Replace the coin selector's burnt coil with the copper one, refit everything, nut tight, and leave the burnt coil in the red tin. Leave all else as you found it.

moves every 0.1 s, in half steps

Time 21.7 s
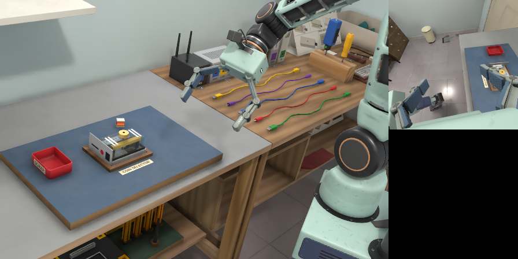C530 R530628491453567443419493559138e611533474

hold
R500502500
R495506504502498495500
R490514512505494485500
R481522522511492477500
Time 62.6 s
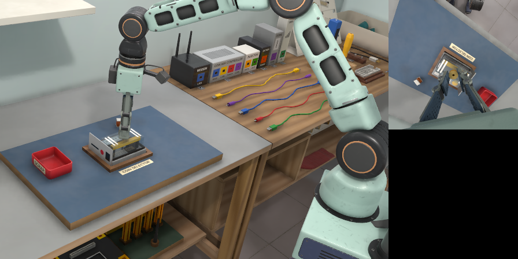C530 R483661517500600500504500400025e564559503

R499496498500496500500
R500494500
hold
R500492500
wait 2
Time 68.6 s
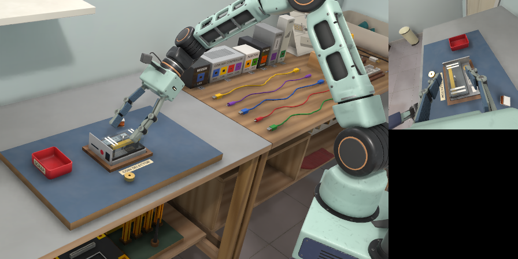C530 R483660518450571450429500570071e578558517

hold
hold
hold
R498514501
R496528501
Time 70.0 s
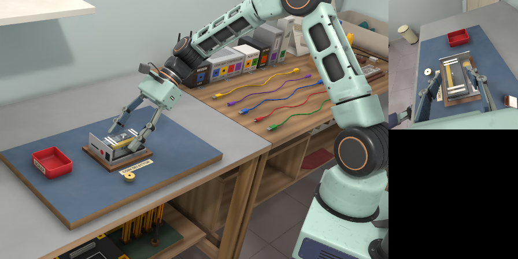C530 R483667518451571450429500570071e576561520

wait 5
R500500500500500500495
hold
hold
hold
hold
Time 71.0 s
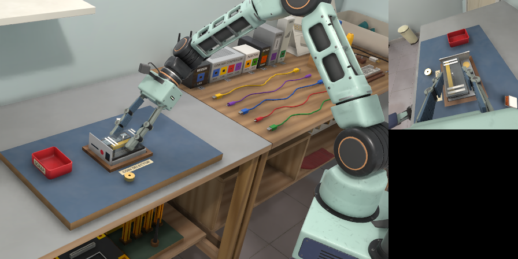C530 R483667518451571450429500570052e576561520

R500492500
R500482500
R500466500
R500454500
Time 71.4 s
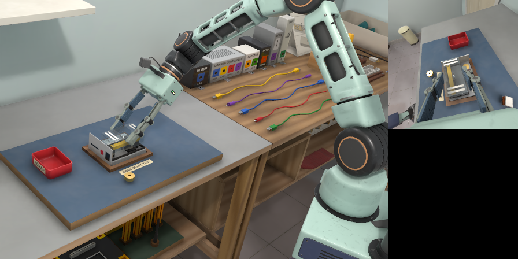C530 R483662518450571450429500570052e577559518

R500444500
R504442505
R530462529
R557488555
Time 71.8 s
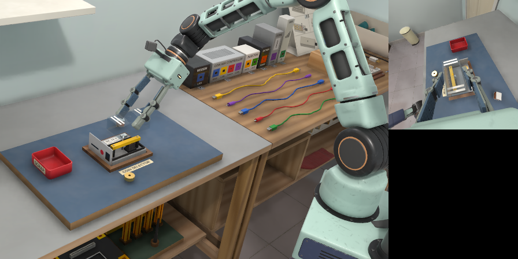C530 R487652523451571451429500570052e581554514

R571510569
R571526569
R568540566e524520542
R562548562
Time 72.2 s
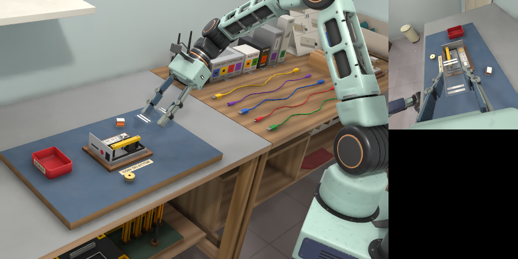C530 R501657536450571450429500570052e587557521

R545554545
R530558527
R513548512
R503536503
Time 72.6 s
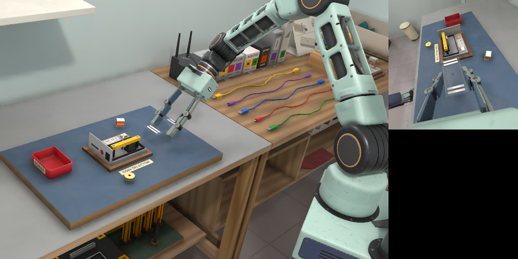C530 R508670543450571450429500570052e588562528

R500522500
R500512500
R500506500
hold
hold
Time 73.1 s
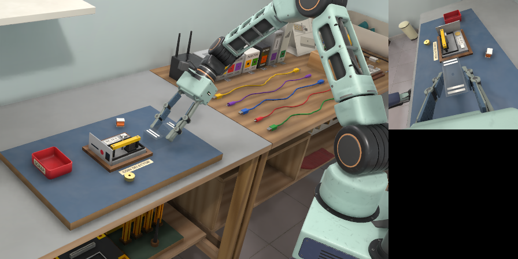C530 R508672543450571450429500570052e588564530

R500502500500500500510
hold
hold
hold
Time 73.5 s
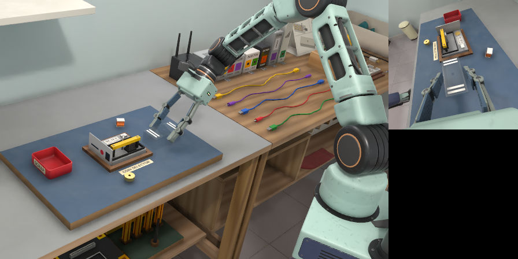C530 R508672543450571450429500570062e588564530

R500490500
R500474500
R500454500
R500436500
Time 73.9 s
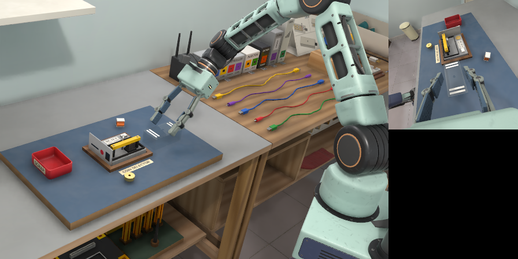C530 R508665543450571450429500570062e589561527

R484440480500500500466
R455458449
R435480424
R430494415
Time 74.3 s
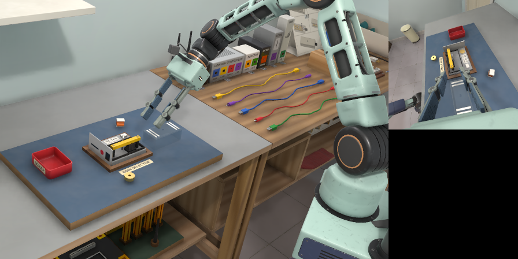C530 R498657531451571450429500570033e587556520

R438502425
R454508445
R471510468
R488514485500500500500
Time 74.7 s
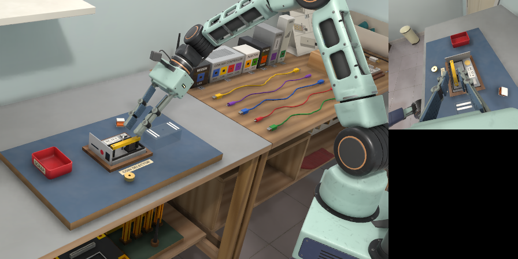C530 R489659520451571450429500570028e581556516

R499512496
R501508502
hold
hold
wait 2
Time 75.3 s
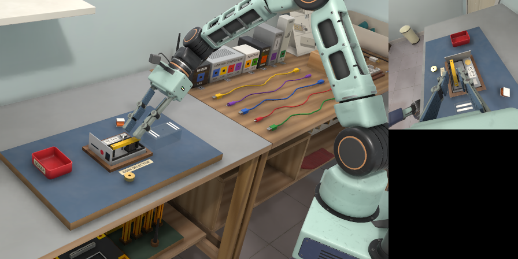C530 R489661520451571450429500570028e581556517

R500510500
R500522500
R500522500
R500516500
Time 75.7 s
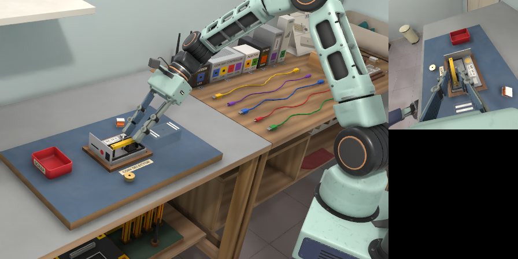C530 R489664520451571450429500570028e580558518

hold
hold
hold
R501500502502500499472
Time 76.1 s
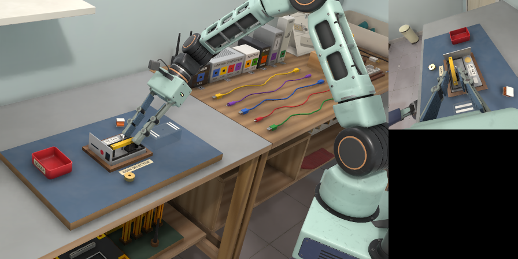C530 R489665520451571450429500570028e580558519

hold
R500500500
hold
hold
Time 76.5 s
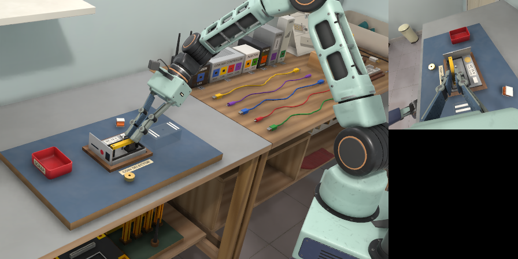C530 R489665520451572450429500570011e579558518

hold
hold
hold
R500496500
R500490500
